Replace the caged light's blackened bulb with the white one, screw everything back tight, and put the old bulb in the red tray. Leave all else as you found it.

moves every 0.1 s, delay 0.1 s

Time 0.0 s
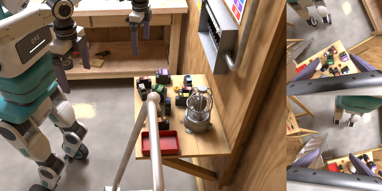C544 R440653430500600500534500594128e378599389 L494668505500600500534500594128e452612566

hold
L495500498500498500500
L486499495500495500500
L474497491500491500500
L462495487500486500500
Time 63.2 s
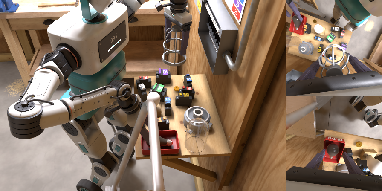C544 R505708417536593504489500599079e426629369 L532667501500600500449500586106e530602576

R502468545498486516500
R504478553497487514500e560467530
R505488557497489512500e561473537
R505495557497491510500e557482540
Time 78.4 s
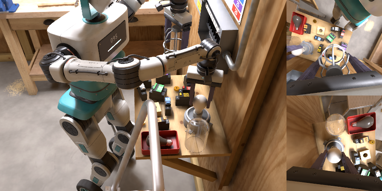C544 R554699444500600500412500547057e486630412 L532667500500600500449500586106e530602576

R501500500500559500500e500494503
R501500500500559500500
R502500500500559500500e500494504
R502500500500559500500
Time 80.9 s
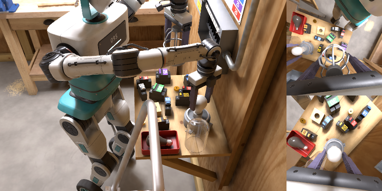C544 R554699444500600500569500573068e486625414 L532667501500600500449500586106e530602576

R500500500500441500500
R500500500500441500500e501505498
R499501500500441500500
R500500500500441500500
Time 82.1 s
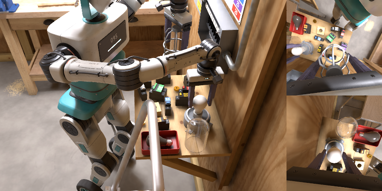C544 R554699444500600500403500478068e487632411 L532667501500600500449500586106e530602576

R500500500
R500500500499500500500
hold
R500500500500503500500e498496500
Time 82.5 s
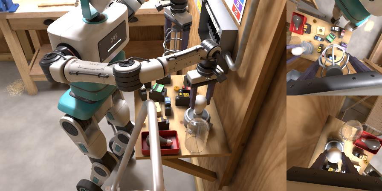C544 R554699444500600500405500468058e487633411 L532667501500600500449500586106e530602576

R500500500500521500500e499495501
R500500500500539500500
R500501500500547500500
R500501500500549500500e500495502
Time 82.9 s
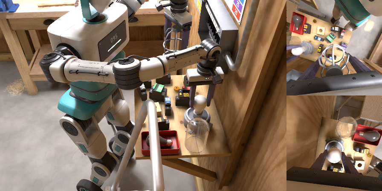C544 R554699444500600500400500507058e487631411 L532667501500600500449500586106e530602576

R500500500500549500500
R501500500500548500500
R501500500500549500500e499495502
R501500500500549500500
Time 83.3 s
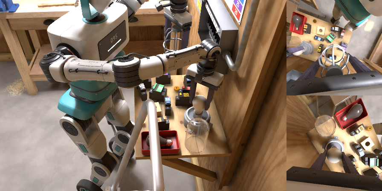C544 R554699444500600500431500573058e486629412 L532667501500600500449500586106e530602576

R501500500500549500500
R501500499500549500500e500494503
R501500499500548500500
R501500499500546500500
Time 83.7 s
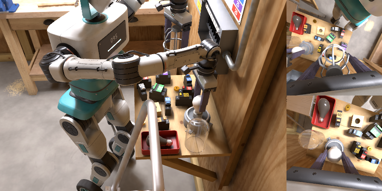C544 R554700444500600500499500600058e486627413 L532667501500600500449500586106e530602576

R501500499500541500500e499494503
R501500499500536500500
R501500499500531500500
R501500499500525500500
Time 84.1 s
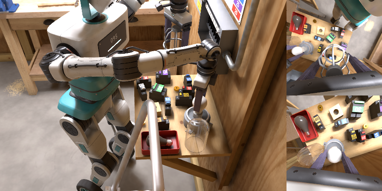C544 R554700444500600500548500587058e486625414 L532667501500600500449500586106e530602576

R500501499500517500500
hold
hold
R500500499500503500518
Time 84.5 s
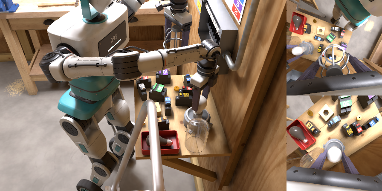C544 R554700444500600500566500575058e486625414 L532667501500600500449500586106e530602576

hold
hold
hold
hold
hold
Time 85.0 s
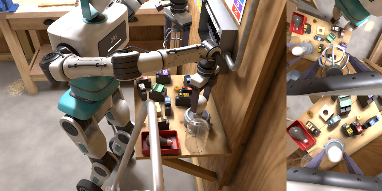C544 R554700444500600500567500574076e486625414 L532667501500600500449500586106e530602576

R501498501
R500491501
R500481500
R500471498500499500500e496486504
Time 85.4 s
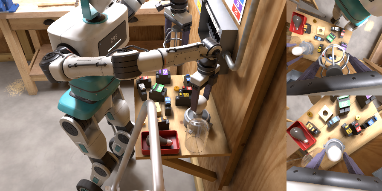C544 R554697444500600500568500573076e486624414 L532667501500600500449500586106e530602576

R499468495500496500526e495484504
R497477485499488500500
R495489473500479500500
R492498460500468500500
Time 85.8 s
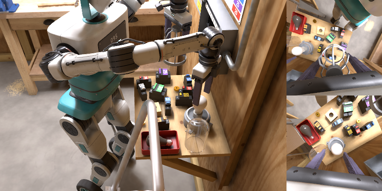C544 R554686439500600500558500582076e484619414 L532667501500600500449500586106e530602576

R491502451500462500500
R491504454500464501500e487506475
R493505464500471500500
R496510478499482500500
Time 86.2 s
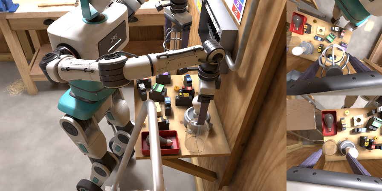C544 R550686420500600501509499600102e478621402 L532667500500600500449500586106e530602576

R498514490499491500500
R500510497
R500503499500499500500
hold
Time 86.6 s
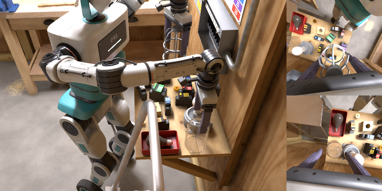C544 R550691416500600500496500600102e476624398 L532667501500600500449500586106e530602576

hold
R500507500
R500514500
R501522499
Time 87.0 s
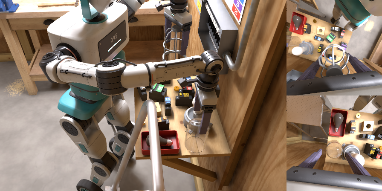C544 R549693416500600500496500600102e476625398 L532667501500600500449500586106e530602576

R501526500
R500529501e503509499
R500527500
R500521500
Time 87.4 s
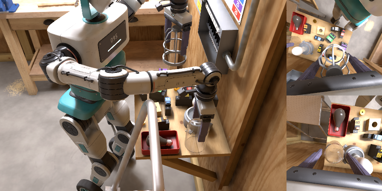C544 R550704415500600500496500600102e477629397 L532667501500600500449500586106e530602576

R500514499
R500508500
hold
R501500500
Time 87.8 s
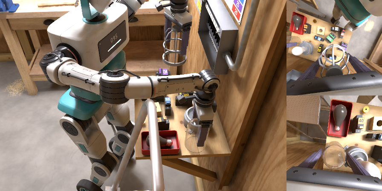C544 R550710415500600500496500600102e478632396 L532667501500600500449500586106e530602576

R501500500500500500471
hold
hold
hold
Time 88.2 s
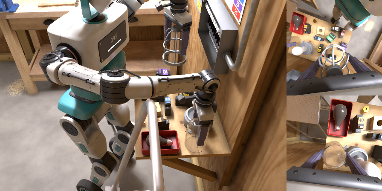C544 R550710416500600500496500600084e478633396 L532667501500600500449500586106e530602576

hold
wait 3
R499489500
R500477500
R500462500
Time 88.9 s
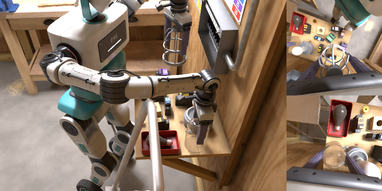C544 R550709415500600500496500600084e478632396 L532667501500600500449500586106e530602576

R500452500
R500447500e498475510
R500448502
R501449505500498500500
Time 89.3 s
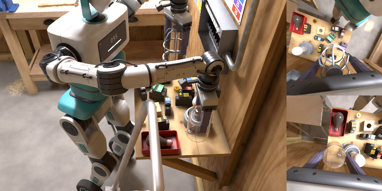C544 R550689415500600500496500600084e476624399 L532667501500600500449500586106e530602576

R502452512500493500500
R504464527500485500500
R507478542499477500500e512490529
R509492550499473500500e514495531
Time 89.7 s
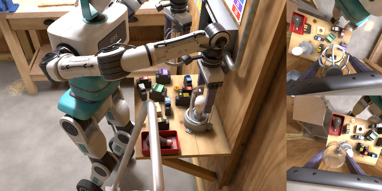C544 R551669424500600500479500598084e480616410 L532667500500600500449500586106e530602576

R508502550500472500500e514501528
R506516537501475500500
R504527521500480500500
R502534509500485500500
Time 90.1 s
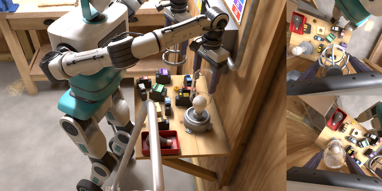C544 R554672443500600500443500582084e485618418 L532667501500600500449500586106e530602576

R500536503501488500500
R499535500501490500500e500514488
R499532499500492500500e500512491
R500525499500495500500e500510494
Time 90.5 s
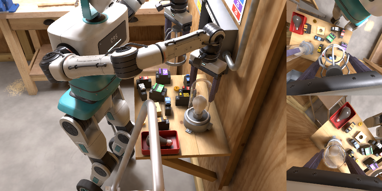C544 R554688444500600500429500570084e486625414 L532667501500600500449500586106e530602576

R500516500500498500500
R500508500
hold
hold
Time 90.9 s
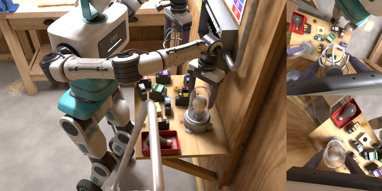C544 R555695444500600500427500568084e486627413 L532667501500600500449500586106e530602576

hold
R499498500499488499500
R499498499499475498500
R499499499499466497500
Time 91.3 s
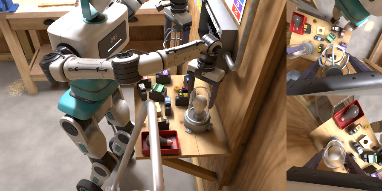C544 R554694444501600499415501553084e486627412 L532667501500600500449500586106e530602576

R500499500499460497500e496500492
R500499500499457497500
R499499500499458497500
R499500501500465497500e495502490
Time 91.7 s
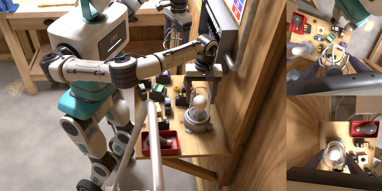C544 R554695444506600500400506493084e484629407 L532667501500600500449500586106e530602576

R500499500501473498500
R500500500501485499500
R500502500
R499503500
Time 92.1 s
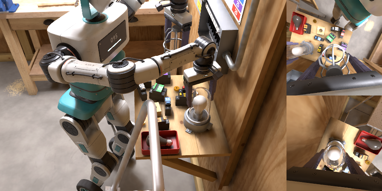C544 R554695444508600503406509468084e483629405 L532667501500600500449500586106e530602576

R498503500499500500500
R496502499
R494501497
R495501497500500502500
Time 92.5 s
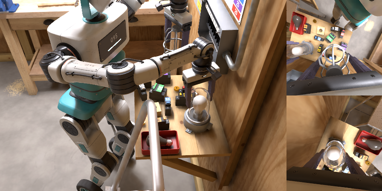C544 R553696444509600503406509468084e482630404 L532667501500600500449500586106e530602576

R498502498498501505500
R503503499497501506500
R504503499497504507500
R503503498498525505500e508499517
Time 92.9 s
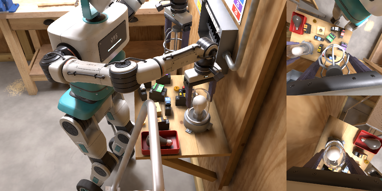C544 R554697445501600502405502470085e486631410 L532667501500600500449500586106e530602576

R501503497498548502500
R501503497499558500500
R500503497499559500500e499494501
R499503497499560501500
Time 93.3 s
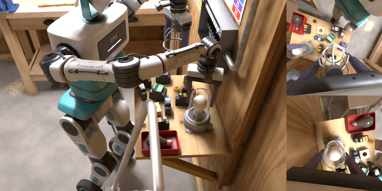C544 R555697445500600501411500546084e486629412 L532667501500600500449500586106e530602576

R499503497499560501500e500495503
R499503497500560501500
R498503498500560501500e500494503
R498503498500560501500
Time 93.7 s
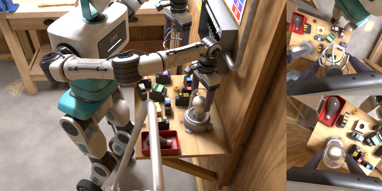C544 R555697444501600500470500596084e486628412 L532667501500600500449500586106e530602576

R498503499500559501500e500495503
R498503499500559501500
R498503500501560501500e500494504
R498503500501560501500
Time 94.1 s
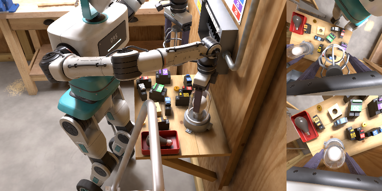C544 R555697444501600499565500576084e486624414 L532667501500600500449500586106e530602576

R499503500501559501500e499494504
R499502501501559500500
R499502501501556500500
R500502501501535500500e499495503
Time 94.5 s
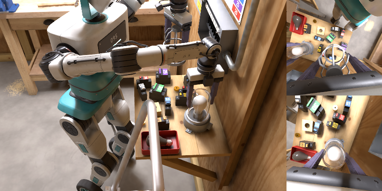C544 R554698444500600499600500508084e485621416 L532667501500600500449500586106e530602576

R500502501501512500500
hold
hold
R500502501501500500511
R500501501501496500500
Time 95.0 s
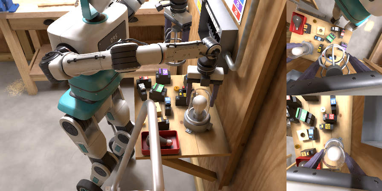C544 R554698444500600499599500488084e485620417 L532667501500600500449500586106e530602576

R500501501501475500500
R500501501501453500500
R500500500500443500500e501507495
R500500500500441500500
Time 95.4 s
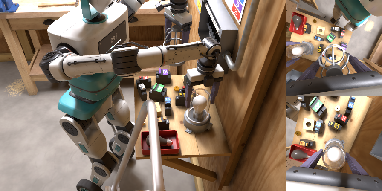C544 R554698444500600500594500535095e485622415 L532667501500600500449500586106e530602576

R500500500500441500500e501506497
R500500500500442500500
R500500500500441500500
R500500500500441500500e501506497
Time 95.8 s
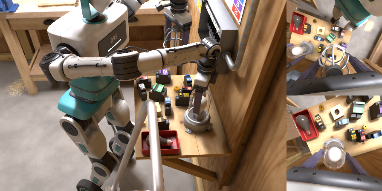C544 R554698444500600500531500595095e486625414 L532667501500600500449500586106e530602576

R500500500500442500500
R500500500500441500500e501504499
R500500500500441500500
R500500500500441500500
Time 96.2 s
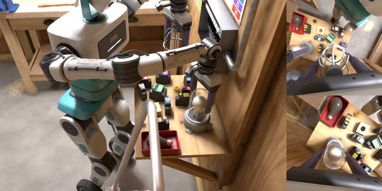C544 R554698444500600500436500577095e486628412 L532667501500600500449500586106e530602576

R500501500500441500500e501505499
R500500500500442500500
R500499500500442499500
R500500500500445499478e500502498
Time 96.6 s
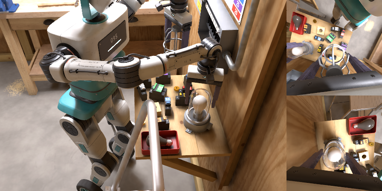C544 R554698444500600500400500509095e487630412 L532667501500600500449500586106e530602576

R500500499499466500500
R500500500499488500500
hold
hold
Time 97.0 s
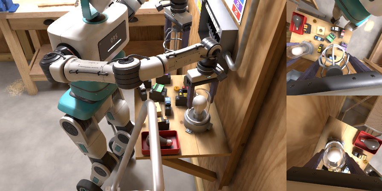C544 R554698444500600500405500467084e487631411 L532667501500600500449500586106e530602576

hold
R500500500500505500500
R500500500500525500500
R500501500500547500500
R500501500500557500500e499496501
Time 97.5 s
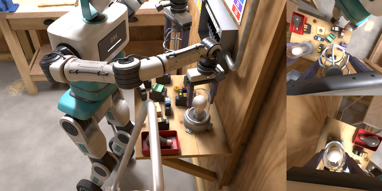C544 R554698444500600500401500483084e487631412 L532667501500600500449500586106e530602576

R500501500500559500500
R500501500500559500500e499494502
R501501500500559500500
R501501500500559500500e499493503
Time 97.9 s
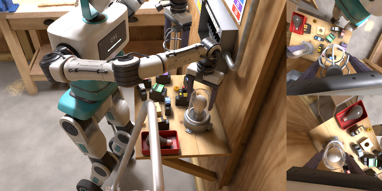C544 R554698444500600500424500566084e486629412 L532667501500600500449500586106e530602576

R501501500500559500500
R501501500500559500500
R502501499500559500500e499494503
R502501499500559500500
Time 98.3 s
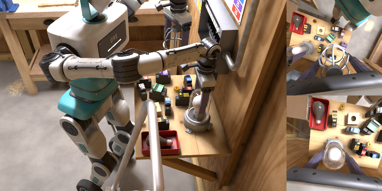C544 R554698444500600500504500600084e486627413 L532667501500600500449500586106e530602576

R502501499500559500500
R501501498500559500500e499492504
R501501498500559500500
R501501498500559500500
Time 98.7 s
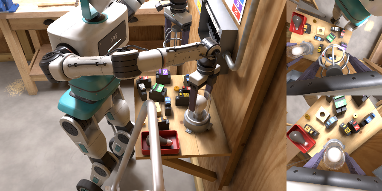C544 R554698445500600500587500550084e486623415 L532667501500600500449500586106e530602576

R501501498500555500511e499493505
R500501498500534500500
R500500498500512500500
hold
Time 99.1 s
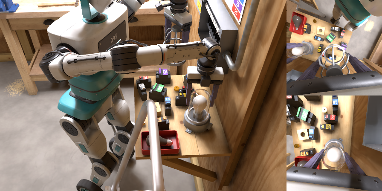C544 R554698445500600500599500489084e485621416 L532667501500600500449500586106e530602576

R500500498
hold
R500500500500495500500
R500500500500475500500
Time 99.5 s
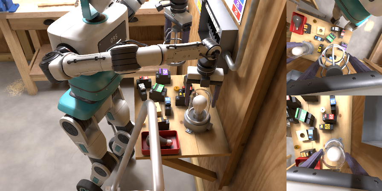C544 R554698444500600500599500488095e485621416 L532667501500600500449500586106e530602576

R500500500500453500500e501505497
R500500500500443500500
R500500500500441500500
R500501500500441500500e501507497
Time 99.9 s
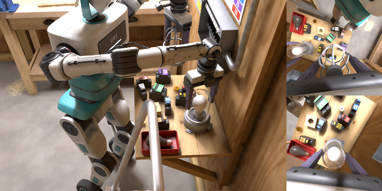C544 R554698444500600500589500546095e485623415 L532667501500600500449500586106e530602576

R500501500500441500500
R500500500500441500500
R500499500500442500500e501505498
R500500500500442500500
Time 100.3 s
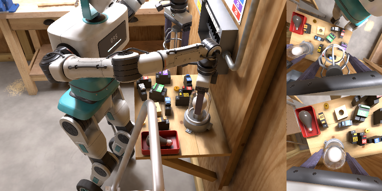C544 R554698444500600500519500598095e486627413 L532667501500600500449500586106e530602576

R500500500500441500500
R500500500500441500500e499504498
R500500500500441499500
R500500500500441499500
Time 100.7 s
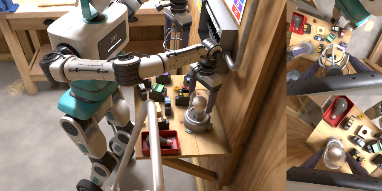C544 R554699444499600501436499577095e486629412 L532667501500600500449500586106e530602576

R499500500500442500500e501504499
R500500500499442500500
R500500500500445500478
R500501500500466500500
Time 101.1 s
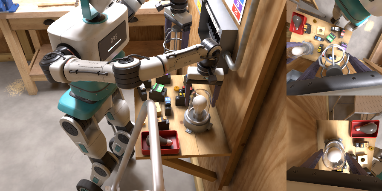C544 R554698444500600500401500487095e487632411 L532667501500600500449500586106e530602576

R500500500500488500500
hold
R500500500500500500500
hold
